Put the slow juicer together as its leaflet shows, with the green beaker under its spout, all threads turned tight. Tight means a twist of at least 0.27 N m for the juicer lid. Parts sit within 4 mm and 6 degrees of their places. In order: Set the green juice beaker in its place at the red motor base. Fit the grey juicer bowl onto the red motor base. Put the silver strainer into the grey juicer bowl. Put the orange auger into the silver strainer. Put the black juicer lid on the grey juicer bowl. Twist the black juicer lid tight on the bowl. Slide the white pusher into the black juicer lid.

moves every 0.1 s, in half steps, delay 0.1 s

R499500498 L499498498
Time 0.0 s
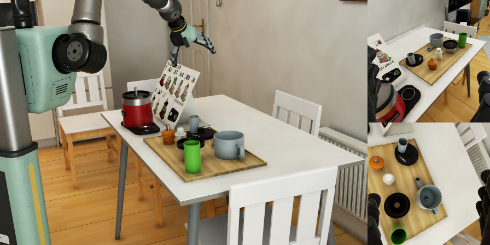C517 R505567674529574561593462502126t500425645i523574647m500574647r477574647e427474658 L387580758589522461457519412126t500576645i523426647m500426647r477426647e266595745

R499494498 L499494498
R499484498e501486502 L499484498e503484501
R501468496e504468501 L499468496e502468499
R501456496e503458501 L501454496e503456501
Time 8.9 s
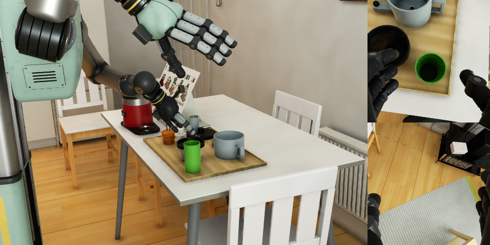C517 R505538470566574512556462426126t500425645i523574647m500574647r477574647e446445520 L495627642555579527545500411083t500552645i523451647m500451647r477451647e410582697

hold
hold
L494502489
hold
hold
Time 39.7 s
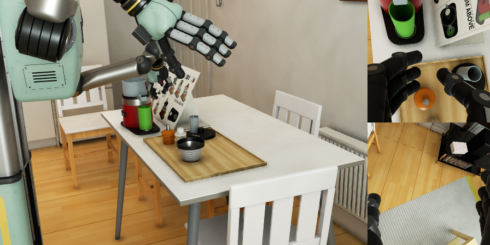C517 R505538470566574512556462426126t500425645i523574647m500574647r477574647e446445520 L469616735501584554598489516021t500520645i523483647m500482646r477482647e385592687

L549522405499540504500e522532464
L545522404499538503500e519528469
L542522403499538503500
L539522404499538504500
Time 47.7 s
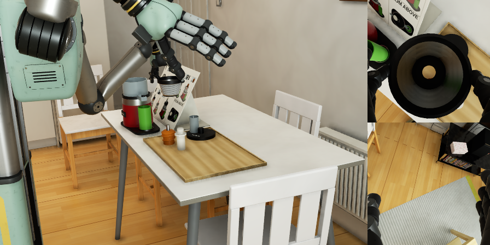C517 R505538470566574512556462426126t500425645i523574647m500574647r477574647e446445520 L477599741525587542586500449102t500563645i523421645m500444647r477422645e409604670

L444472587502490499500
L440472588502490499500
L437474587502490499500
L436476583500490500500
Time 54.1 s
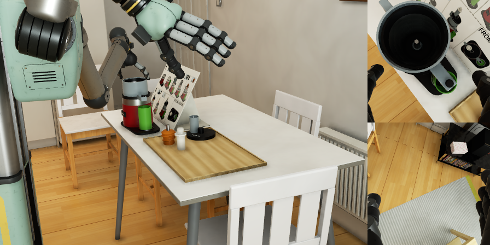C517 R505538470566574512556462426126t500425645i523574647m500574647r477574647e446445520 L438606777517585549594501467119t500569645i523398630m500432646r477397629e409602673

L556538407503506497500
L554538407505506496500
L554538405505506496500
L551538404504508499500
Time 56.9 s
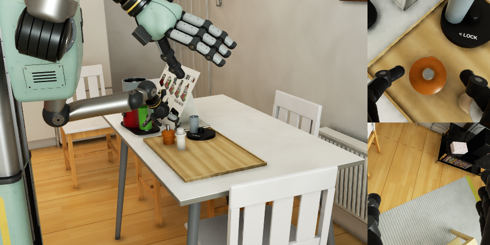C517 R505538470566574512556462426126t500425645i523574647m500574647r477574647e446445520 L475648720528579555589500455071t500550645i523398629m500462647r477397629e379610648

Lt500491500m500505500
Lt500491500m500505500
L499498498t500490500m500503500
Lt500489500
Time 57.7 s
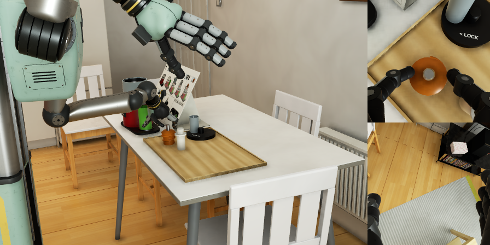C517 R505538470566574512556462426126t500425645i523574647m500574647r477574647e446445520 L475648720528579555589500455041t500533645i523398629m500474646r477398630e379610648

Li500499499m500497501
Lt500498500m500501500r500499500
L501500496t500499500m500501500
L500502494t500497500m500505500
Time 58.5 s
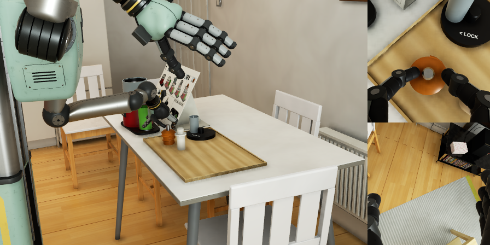C517 R505538470566574512556462426126t500425645i523574647m500574647r477574647e446445520 L475648720528579555589500455022t500523645i523397629m500483647r477397629e379610648

Lt500498499m500504499
Lt500493497i500504503m500513495r500502502
Lt500489495i500506505m500522490r500505505
Lt500485494i500506505m500524488r500508506
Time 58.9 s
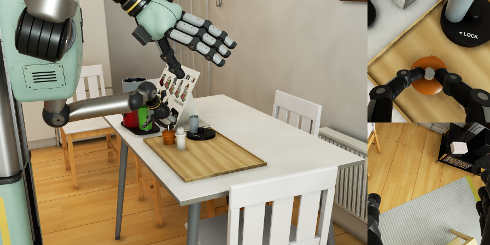C517 R505538470566574512556462426126t500425645i523574647m500574647r477574647e446445520 L475648720528579555589500455013t500518645i523398629m500487646r477398629e379610648

Lt500485494i500506505m500522489r500507506
Li500506505r500506505
Li500507505r500507505
Li500507504
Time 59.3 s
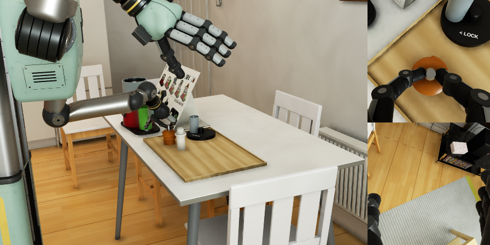C517 R505538470566574512556462426126t500425645i523574647m500574647r477574647e446445520 L475649720528579555589500455010t500517644i523405635m500489646r477405636e379610648

Li500507504
Li500507504r500504503
L499492498i500507504r500505503
L499480498i500507504r500504502
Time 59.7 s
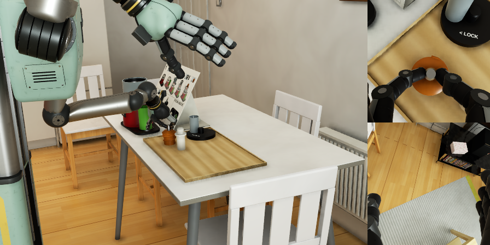C517 R505538470566574512556462426126t500425645i523574647m500574647r477574647e446445520 L475649720528579555589500455010t500517644i523413640m500489646r477411640e379610648

L496462501i500507503r500500499
L492444509r500501500
L486426521502498499500r500503502
L481414533500496500500r500506503
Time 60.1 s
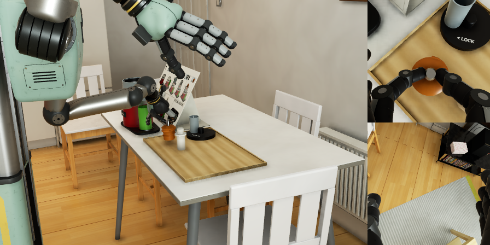C517 R505538470566574512556462426126t500425645i523574647m500574647r477574647e446445520 L475641721528579555589500455010t500517644i523421644m500489646r477415642e378609651

L476410543500494500500
L475412552500492500500r500502501
L469416556500492500500r500502501
L468418558500494500500
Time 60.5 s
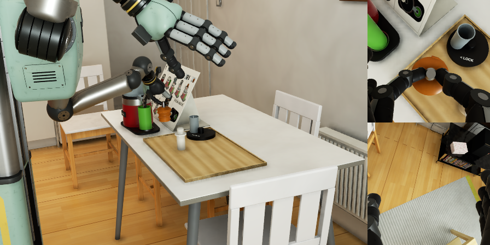C517 R505538470566574512556462426126t500425645i523574647m500574647r477574647e446445520 L470623731526579556591500458010t500517644i523422645m500489646r477420645e381607659

L467420561502494499500
L466420563502492499500
L462426567501492502500e554486544
L459428570501492502500
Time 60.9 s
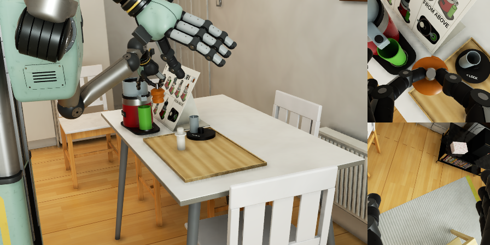C517 R505538470566574512556462426126t500425645i523574647m500574647r477574647e446445520 L463604746523579558593500464010t500517644i523422645m500489646r477421645e392606667

L460436572500490500500
L457440577502490499500
L454448580502490499500
L452458580500490500500
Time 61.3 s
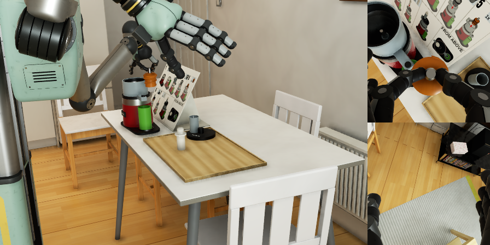C517 R505538470566574512556462426126t500425645i523574647m500574647r477574647e446445520 L455592761519579559595500469010t500517644i523422645m500489646r477421645e398602674

L447464584500490500500
L446474587502490499500
L448486582502492499500
L452498574502492499500
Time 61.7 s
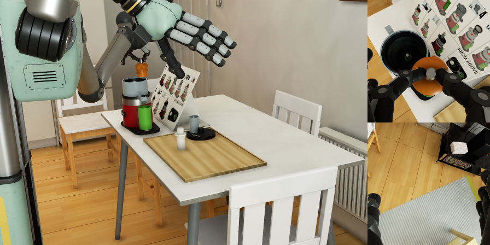C517 R505538470566574512556462426126t500425645i523574647m500574647r477574647e446445520 L445585780515579559597500476010t500517644i523422645m500489646r477421645e405596683

L462516558503492501500
L471534541503494501500
L482546523
L492548507502498499500
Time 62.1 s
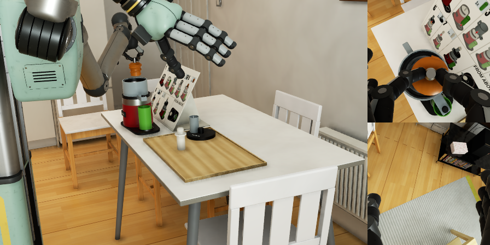C517 R505538470566574512556462426126t500425645i523574647m500574647r477574647e446445519 L436589794512579560598500481010t500517644i523422645m500489646r477421645e409592687

L497542499
L499530496
L497516497
hold
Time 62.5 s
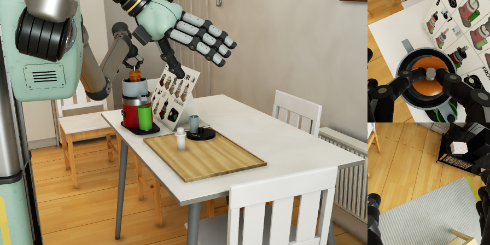C517 R505538470566574512556462426126t500425645i523574647m500574647r477574647e446445519 L436598796511578561598500481010t500517644i523422645m500489646r477421645e411595683

hold
hold
hold
hold
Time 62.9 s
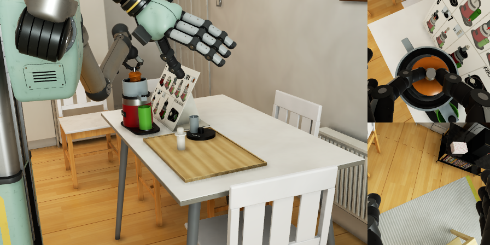C517 R505538470566574512556462426126t500425645i523574647m500574647r477574647e446445519 L436599796511578561598500481010t500517644i523422645m500489646r477421645e411596683

L498498494
L496498495
hold
hold
hold
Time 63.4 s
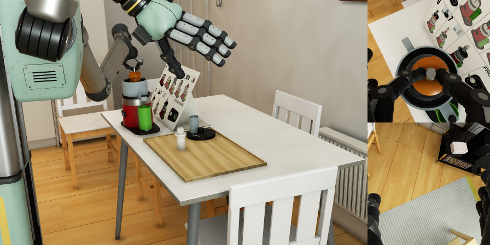C517 R505538470566574512556462426126t500425645i523574647m500574647r477574647e446445519 L435599795511578561598500481010t500517644i523422645m500489646r477421645e411596682

hold
L497500497498500501500
L497504499
L496508499
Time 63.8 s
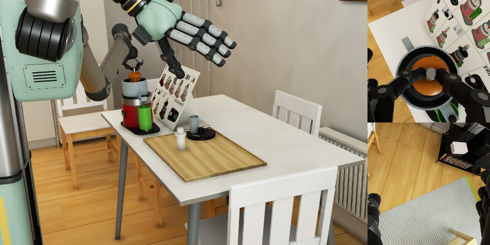C517 R505538470566574512556462426126t500425645i523574647m500574647r477574647e446445519 L435599796511579560598500481010t500517644i523422645m500489646r477421645e411596683

L497510497501500502500
L497508497
L499508496
L499510496
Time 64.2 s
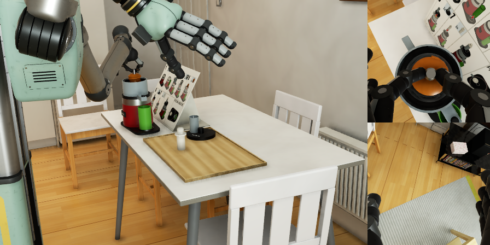C517 R505538470566574512556462426126t500425645i523574647m500574647r477574647e446445519 L435602796510579560598501481010t500517644i523422645m500489646r477421645e410596682

L499510496
L497508497
L497510497
L499510496
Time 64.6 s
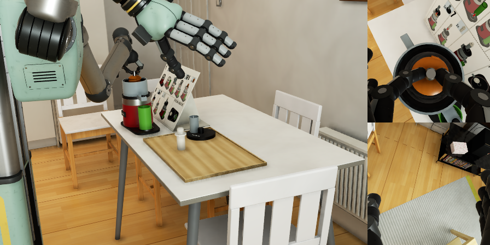C517 R505538470566574512556462426126t500425645i523574647m500574647r477574647e446445519 L435604796510579560598501482010t500517644i523422645m500489646r477421645e411597681

L498510494
L496510495
L497510497
L499508498
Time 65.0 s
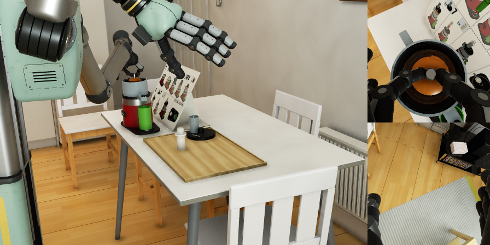C517 R505538470566574512556462426126t500425645i523574647m500574647r477574647e446445519 L435607796510579560598501481010t500517644i523422645m500489646r477421645e411597680

L499508496
L497510497
L497510497
L499510496
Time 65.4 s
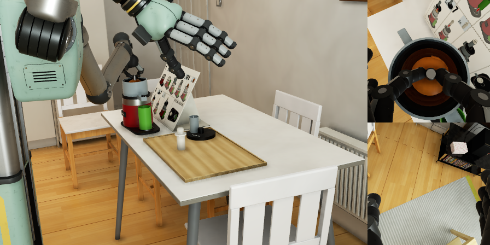C517 R505538470566574512556462426126t500425645i523574647m500574647r477574647e446445519 L435609796510579560598501481010t500517644i523422645m500489646r477421645e412598679

L499508496
R497502497 L497498497
hold
hold
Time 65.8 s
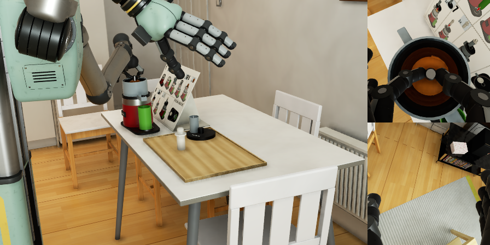C517 R505539470566574512556462426126t500425645i523574647m500574647r477574647e446445520 L435609796510579560598501481010t500517644i523422645m500489646r477421645e412598679

L499498496
hold
hold
Lt500489496m500515494
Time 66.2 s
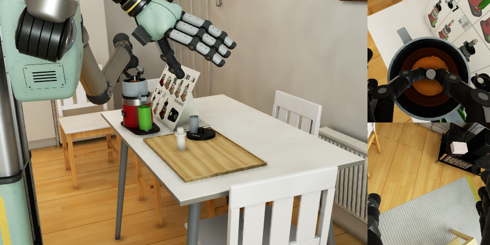C517 R505539470566574512556462426126t500425645i523574647m500574647r477574647e446445520 L435609796510579560598501481010t500517644i523422645m500489646r477421645e412598679

Lt500497499m500505499
Lt500501500m500499500
hold
Lt500501500m500500499
Lt500501500m500500499
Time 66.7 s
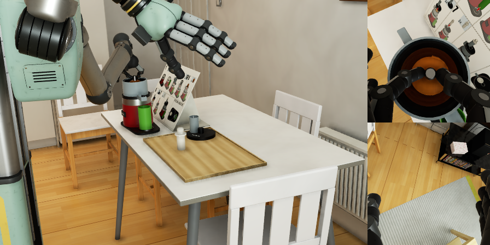C517 R505539470566574512556462426126t500425645i523574647m500574647r477574647e446445520 L435609796510579560598501481014t500518645i523422645m500487647r477421645e412598679

Lt500504500i500498499m500497500r500498499
Lt500507500i500490495m500490500r500490495
Lt500508500i500483491m500491500r500486492
Lt500504500r500486492
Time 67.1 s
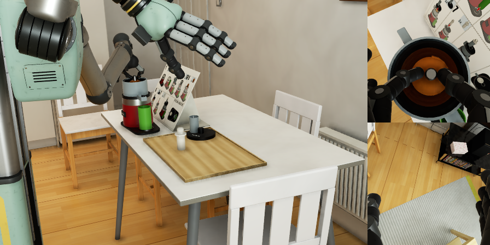C517 R505539470566574512556462426126t500425645i523574647m500574647r477574647e446445520 L435609796510579560598501481019t500522645i523420644m500485646r477419644e412598679

Lt500501500i500487492r500489492
Lt500498500i500490492r500490493
L498498494r500492493
L499490490r500494495
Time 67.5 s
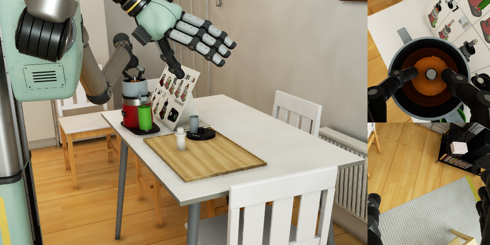C517 R505539470566574512556462426126t500425645i523574647m500574647r477574647e446445520 L435609796510579560598501481029t500525645i523401632m500478646r477403634e412598679

L501482483
L510476472i500499499r500498498
L525476461i500499499r500499499
L543482451
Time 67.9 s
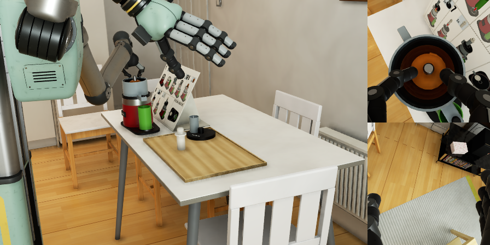C517 R505539470566574512556462426126t500425645i523574647m500574647r477574647e446445520 L436606793510579561598501482028t500524645i523398630m500478646r477398630e410599678

L558490446499502498500
L572504442
L580514441500504500500
L580522441500504500500
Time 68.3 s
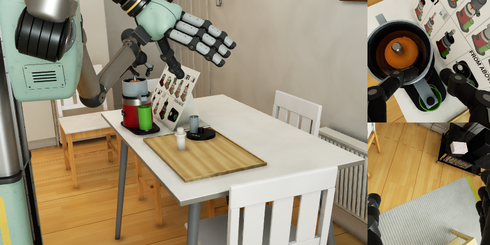C517 R505539470566574512556462426126t500425645i523574647m500574647r477574647e446445520 L449604782511579560598501481028t500524645i523398629m500478646r477398629e406600677

L582526440
L581530439499502498500
L577532440
L576538442499504498500
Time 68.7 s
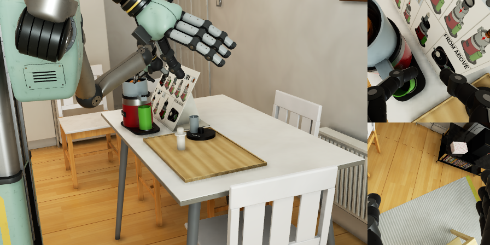C517 R505539470566574512556462426126t500425645i523574647m500574647r477574647e446445520 L467610769512579560598501479028t500524645i523398629m500478646r477398629e403601677

L574542443
L572546442
L570546442500502500500
L568550443
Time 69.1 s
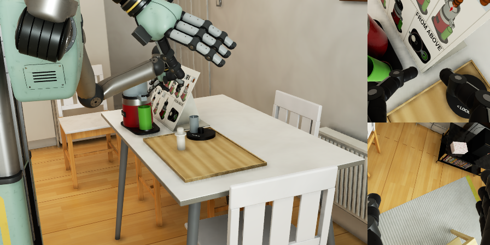C517 R505539470566574512556462426126t500425645i523574647m500574647r477574647e446445520 L485621755514579560597500477028t500524645i523398629m500478646r477398629e406600677

L565548446499502498500
L558544450499504498500
L547538458e543506476
L531526471e534504483
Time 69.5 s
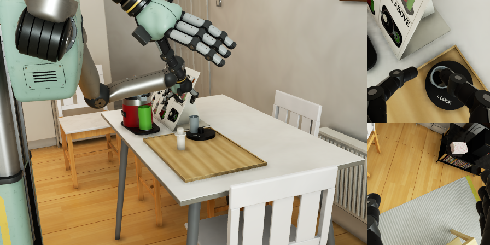C517 R505539470566574512556462426126t500425645i523574647m500574647r477574647e446445520 L498630746515579559597500476028t500524645i523398629m500478646r477398629e412601674

L515514483e530504482
L507506489
hold
hold
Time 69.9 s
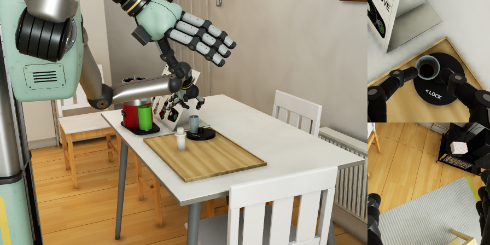C517 R505538470566574512556462426126t500425645i523574647m500574647r477574647e446445520 L503635742515579559597500475028t500524645i523398629m500478646r477398629e414601673

hold
hold
hold
L496496499
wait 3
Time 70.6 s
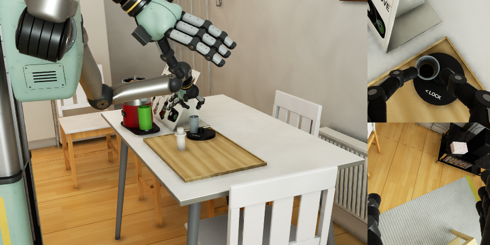C517 R505539470566574512556462426126t500425645i523574647m500574647r477574647e446445520 L503635742516579559597500475028t500524645i523398629m500478646r477398629e414601673

Lt500503502i500502502m500497502r500501502
Lt500517505i500509507m500485504r500509507
Lt500532505i500519513m500465504r500519513
Lt500544500i500525515m500460501r500525515
Lt500539496i500521511m500462496r500518509
Lr500510504
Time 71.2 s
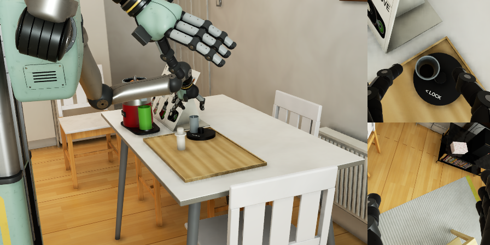C517 R505539470566574512556462426126t500425645i523574647m500574647r477574647e446445520 L503635742516579559597500475082t500549650i523413640m500449651r477415642e414601673

Lt500514496r500504501
Lt500507497i500502501
Lt500504499i500502501m500499500
L497504499t500498499i500505501m500504500r500505500
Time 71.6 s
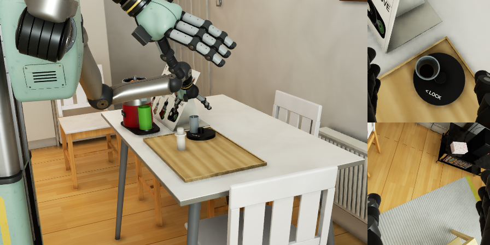C517 R505539470566574512556462426126t500425645i523574647m500574647r477574647e446445520 L503635742516579559597500475126t500573646i523426646m500427647r477425646e414601673

L498512501t500494500i500508500m500508500r500508500
L499524503502498499500t500490500i500511500m500511500r500510500
L499536504t500489500i500511500m500510500r500510500
L500544506502498499500t500491500i500511500m500510500r500511500
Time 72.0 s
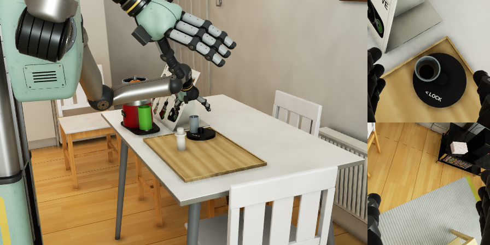C517 R505539470566574512556462426126t500425645i523574647m500574647r477574647e446445520 L503638743515579559597500475117t500569645i523434647m500434647r477433647e415602671

L499548509502496499500t500493500i500511500m500511500r500511500
L500546506t500494500i500511500m500511500r500511500
L499536504t500494499i500511500m500511500r500511500
L499524503t500493499i500511500m500511500r500511500
